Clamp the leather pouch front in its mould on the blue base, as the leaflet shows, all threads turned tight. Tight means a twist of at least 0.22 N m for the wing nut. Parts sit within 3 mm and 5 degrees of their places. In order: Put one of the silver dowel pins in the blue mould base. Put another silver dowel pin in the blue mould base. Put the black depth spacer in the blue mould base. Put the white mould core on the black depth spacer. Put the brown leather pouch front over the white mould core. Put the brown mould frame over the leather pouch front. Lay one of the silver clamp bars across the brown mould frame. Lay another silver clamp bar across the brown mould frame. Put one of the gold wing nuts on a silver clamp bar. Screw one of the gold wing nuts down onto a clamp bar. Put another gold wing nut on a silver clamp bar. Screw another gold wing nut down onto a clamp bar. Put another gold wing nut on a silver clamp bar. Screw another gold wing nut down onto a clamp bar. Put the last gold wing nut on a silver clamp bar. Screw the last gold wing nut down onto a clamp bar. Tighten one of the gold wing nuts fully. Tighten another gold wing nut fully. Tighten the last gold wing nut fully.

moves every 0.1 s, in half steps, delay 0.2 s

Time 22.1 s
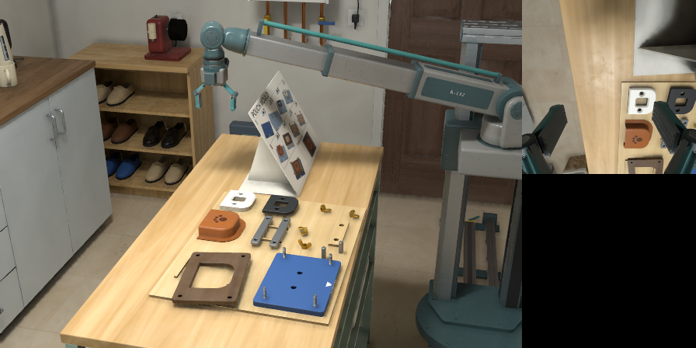C525 R469682753500600500597500475096e493632754

hold
R500496500
R500482500e500482500
R500462500e500462500
R500442500e500442497
R500432500e500432500
R500430500e500430497
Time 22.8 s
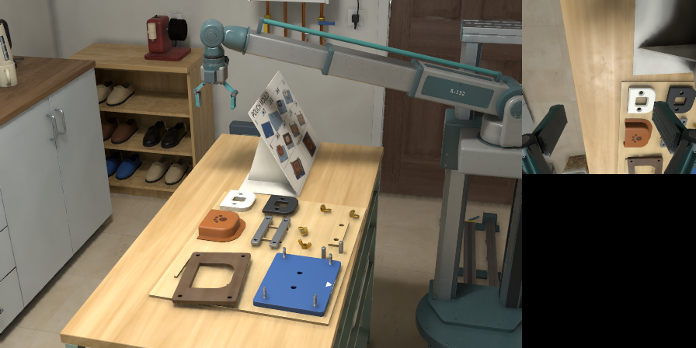C525 R469680753500600500597500475096e493629754

R500434500e500434500
R500446500e500444500
R500464500
hold
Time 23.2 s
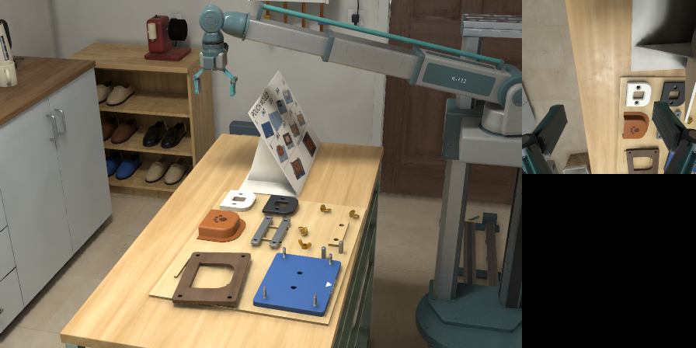C525 R469669753500600500597500475096e493619754

hold
hold
hold
B506500500
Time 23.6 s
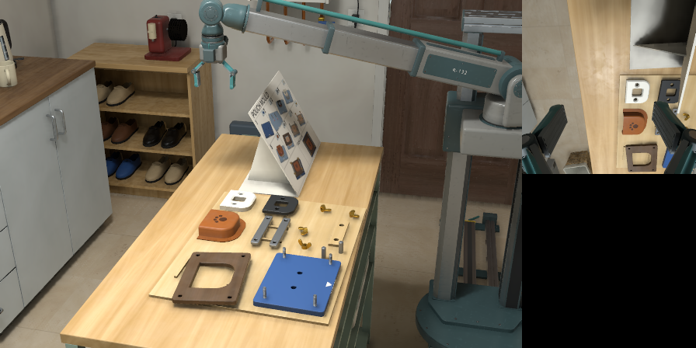C525 R469665753500600500597500475096e493614754

B519500500
B531500499
B534500499
B524499500
hold
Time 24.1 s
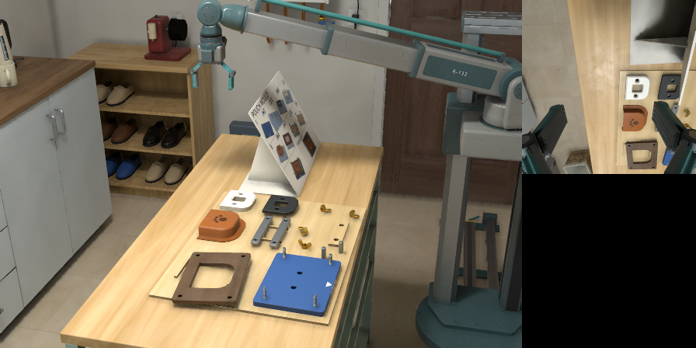C525 R467665748500600500597500475096e491614748

hold
hold
R501500498
hold
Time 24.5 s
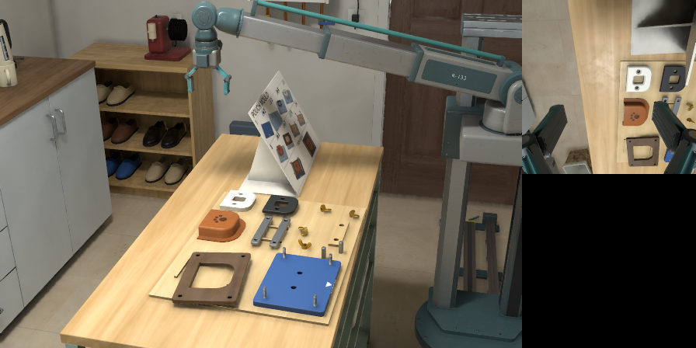C525 R465665741500600500597500475096e490614742

hold
hold
hold
hold
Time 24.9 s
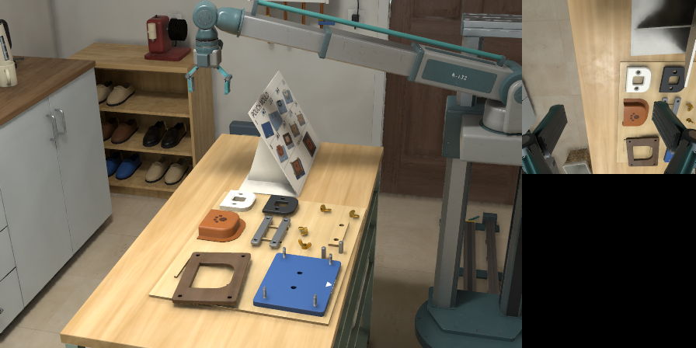C525 R466665742500600500597500475096e490614742

R515504479500500500460
R533510458500500500460
R556516427500500500460
R570522407500500500460
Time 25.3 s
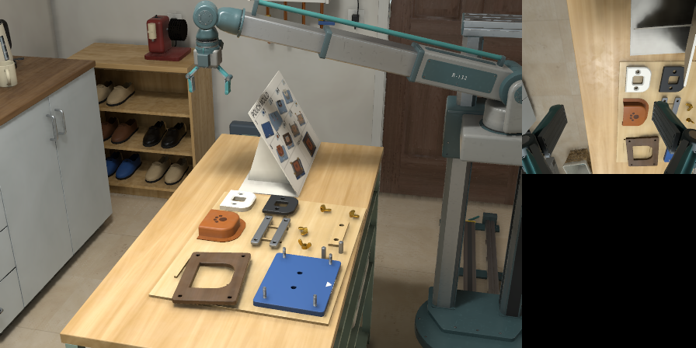C525 R466665740500600500597500475096e490614742

R580524393500500500460
R585526386500500500460
R588526383500500500471
R589526381
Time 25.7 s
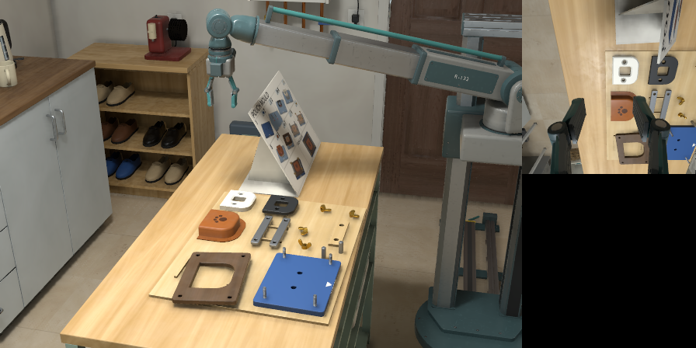C525 R477668726500600500597500475050e499617730

R589526381
R589528381
R590528383
R590528383
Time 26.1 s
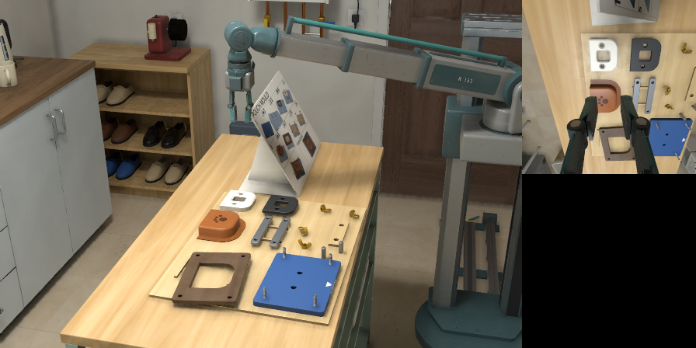C525 R491673707500600500597500475028e513621714

R589526381
R589526381
R589526381
R589526381
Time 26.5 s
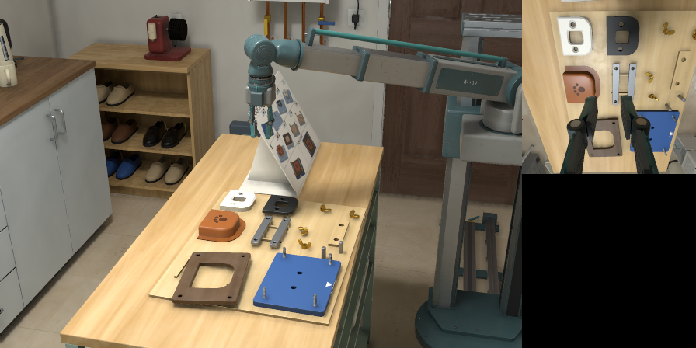C525 R505677689500600501597500475028e526625698

R589526381
R589526381
R589528381
R590528383
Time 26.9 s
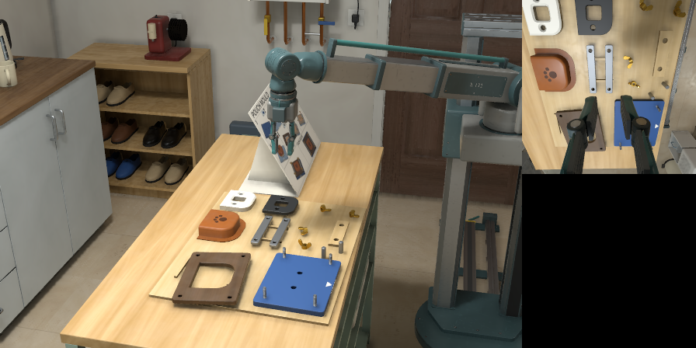C525 R519681670500600501597500475028e539629682

R590530383
R589534384
R579556394
R566582412
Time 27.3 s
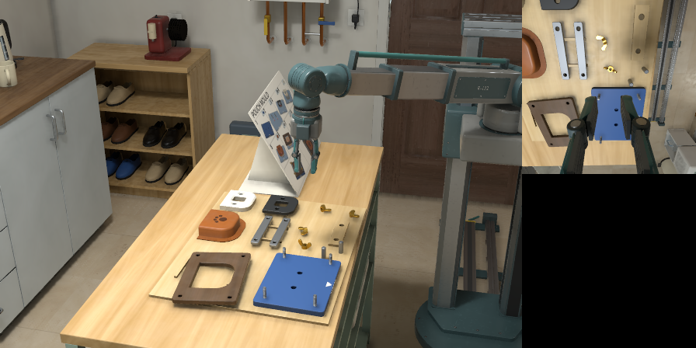C525 R533686652500600501597500475028e552633666

R544612440
R525626466
R511628485
R504618495
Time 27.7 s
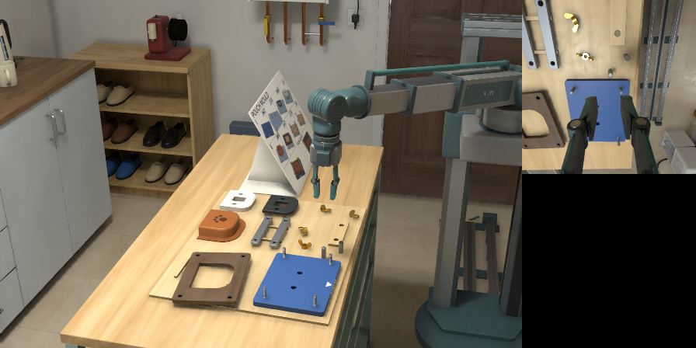C525 R542699638500600501597500475028e562643653

R503598500
R502576501
R502546501
R500524500
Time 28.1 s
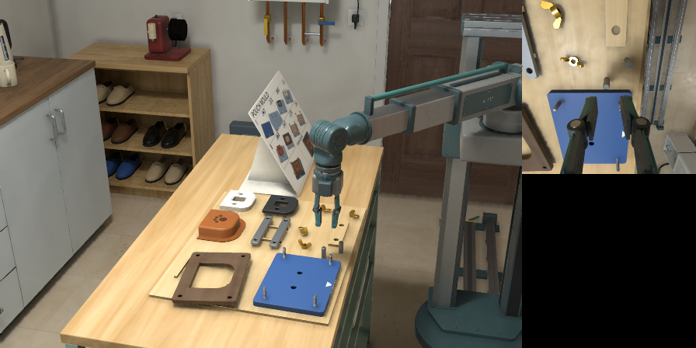C525 R543717637500600500597500475028e563659652

hold
hold
hold
R497502498
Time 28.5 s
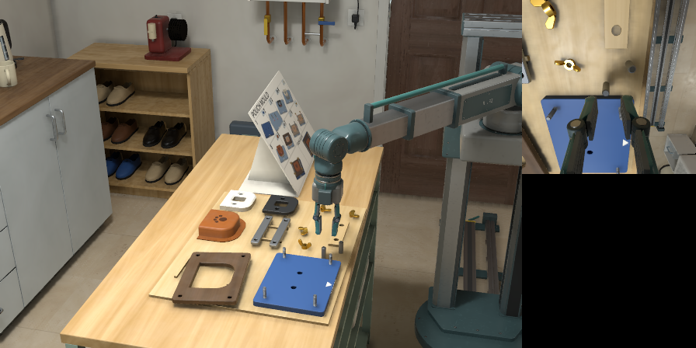C525 R543721637500600500597500475028e563665652

R495506496
R492508494
R492512494
R494528495
R497548498
R498562499
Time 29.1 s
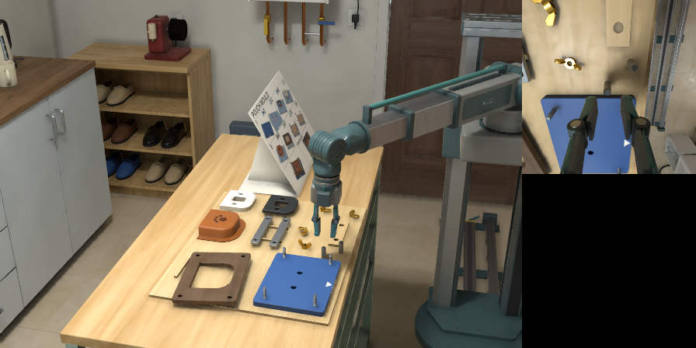C525 R542722636500600500597500475028e562665651

R500564500
R500552500
R500540500
hold
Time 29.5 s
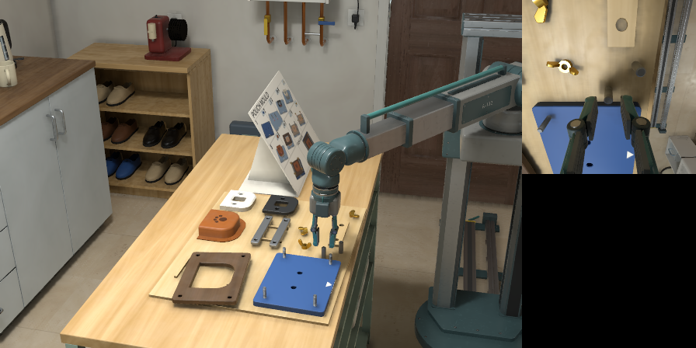C525 R542730636500600500597500475028e562672651

hold
R500504500
hold
hold
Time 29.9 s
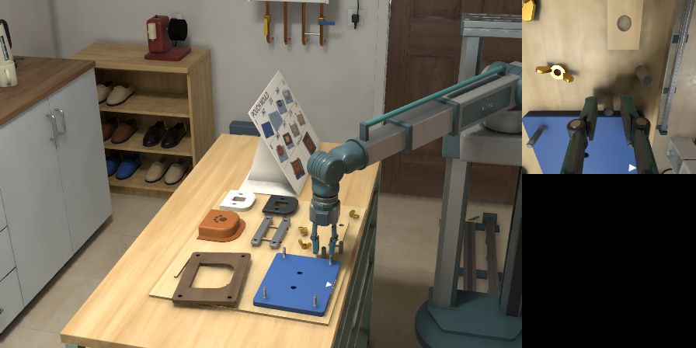C525 R542735636500600500597500475028e562677651

R500500500500500500472
hold
hold
hold
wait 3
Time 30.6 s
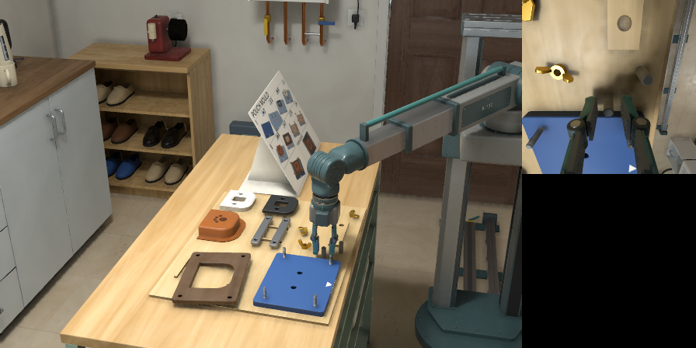C525 R542735636500600500597500475028e562677651

hold
hold
hold
hold
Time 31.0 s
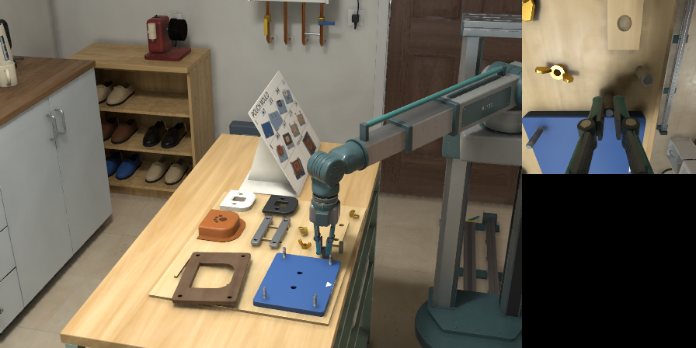C525 R542735636500600500597500475011e562677651

hold
hold
R498480499
R495462494
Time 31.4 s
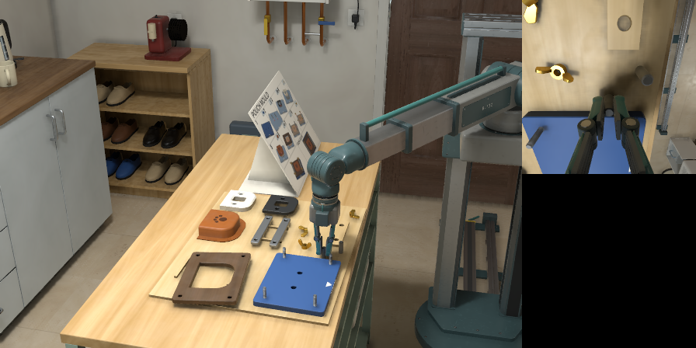C525 R542735636500600500597500475011e562677651

R478450472
R460454446
R442470423
R435486413500498500500
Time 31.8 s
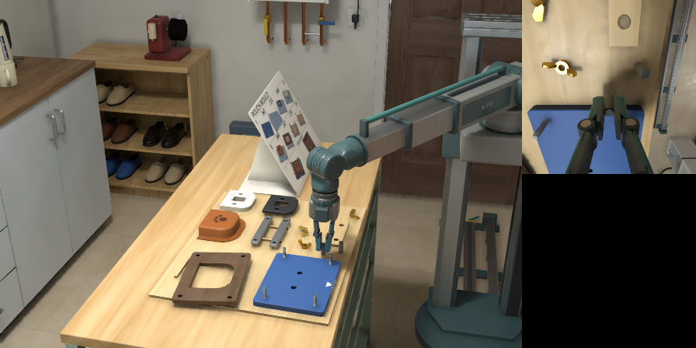C525 R541731635500600500597500475011e561673650

R437496417
R444502427
R458510445500500503500
R471516462
